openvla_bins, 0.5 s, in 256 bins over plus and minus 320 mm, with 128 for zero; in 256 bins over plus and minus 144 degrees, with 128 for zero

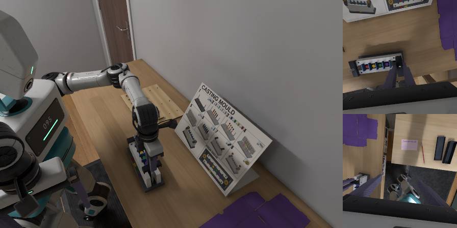R -269 241 492, 0 75 66, -85 35 -39, 128. L -74 194 801, 0 74 67, 45 60 -66, 21. Base. Camera 822, 0 -75 -67

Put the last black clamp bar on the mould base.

128 128 128 128 128 128 255 128 131 131 128 128 128 0 128 128 128
